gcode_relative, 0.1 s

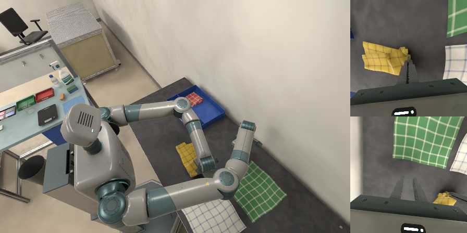R 741 -87 94, -6 -2 -100, -97 -25 7, 30. L 484 -72 37, -5 29 -96, 17 -94 -29, 3. Base. Camera 320 -497 1150, 12 63 -77, 93 -35 -13

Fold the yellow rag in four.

T2 G91 G1 X0.0 Y-0.7 Z-1.1 A0.7 B0.1 C0.0 S0.0
